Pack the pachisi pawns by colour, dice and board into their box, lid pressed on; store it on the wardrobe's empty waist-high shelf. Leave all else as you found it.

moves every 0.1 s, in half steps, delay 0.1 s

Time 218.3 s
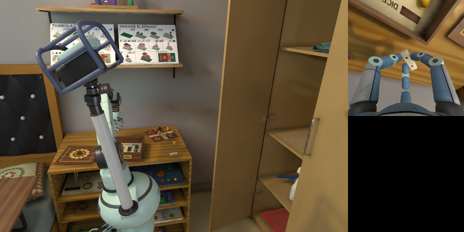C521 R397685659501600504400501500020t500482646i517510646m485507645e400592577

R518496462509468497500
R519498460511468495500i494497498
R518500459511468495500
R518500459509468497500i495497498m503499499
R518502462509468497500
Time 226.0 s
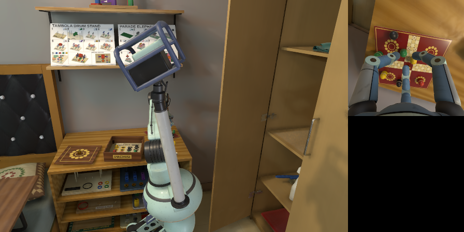C521 R489695683507599490401506487032t500476647i521512646m479512646e475609604

R502522504
R499508502500500500500
hold
hold
hold
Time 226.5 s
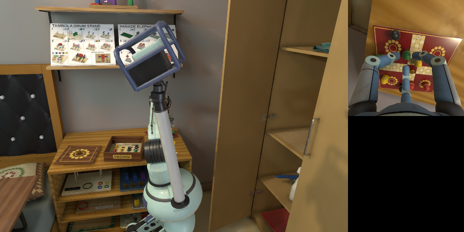C521 R490699684507599490401506489032t500476647i521512646m479512646e477615607

R500500500
R501506498
R501516496
R501522496
R499524497
R500520500t500505500i497498500m504498500
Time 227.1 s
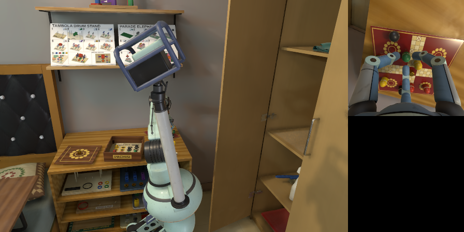C521 R490702683507599490401506488032t500476647i521512646m479512646e477615607

R500514500
Rt500505500i497498500
R500502500t500503500i496498500m504498500
Rt500502499i498499499m502499499
Rt500507497i491495496m509495496
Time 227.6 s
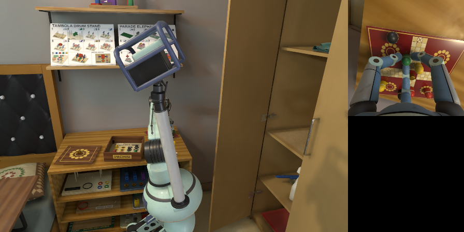C521 R490705683507599490401506488023t500482647i517510646m483510646e476616608

Rt500502499i498499499m502499499
R500486500t500506498i493496497m507496497
R498462499t500510496i488493494m512493494
R493444488500504500500t500512495i485492492m515491492
R481440471500512500500t500510495i487492493m513492493
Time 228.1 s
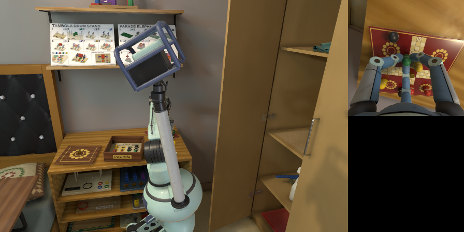C521 R490702683507599490401506488017t500484646i515509645m485509646e476614607

R466450449500522500500t500509496i488493494m512493494
R452464430500530500500t500508496i489493494m511494494
R447474420500534500500i490494495m510494495
R445476416497536501500t500507497
R447480417497536501500
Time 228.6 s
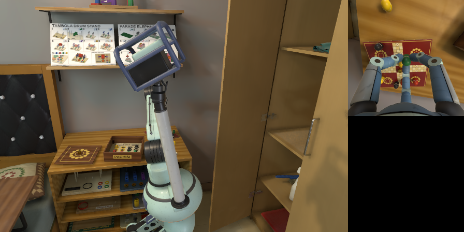C521 R480690669505599490401506510017t500484646i515509645m486509645e470596595

R447484420499534502500
R446486419499534502500i491495496m509495496
R447486417498536499500t500507497
R449488418498536499500
R447492420499534502500
